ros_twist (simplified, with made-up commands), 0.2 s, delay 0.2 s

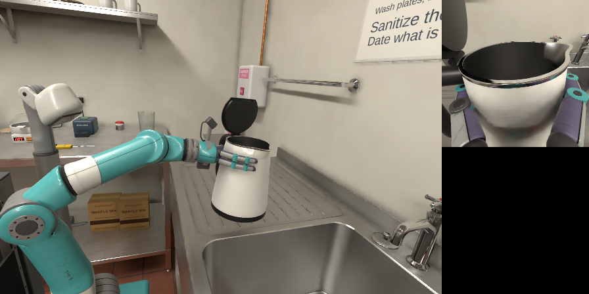R 432 42 236, 99 1 -14, 1 -100 0, 106, tips 0 -67 120, 10 65 121, -10 67 120. Camera 212 -478 436, 28 91 -31, 96 -28 6

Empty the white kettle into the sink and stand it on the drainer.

twist: {linear: {x: 0.035, y: -0.096, z: 0.000}, angular: {x: 0.00, y: -0.03, z: -0.03}}
gripper: {position: 0.104}
thumb: {thumb_x: 0.000, thumb_y: 0.000, thumb_z: 0.000}
index: {index_x: 0.000, index_y: 0.000, index_z: 0.000}
middle: {middle_x: 0.000, middle_y: 0.000, middle_z: 0.000}
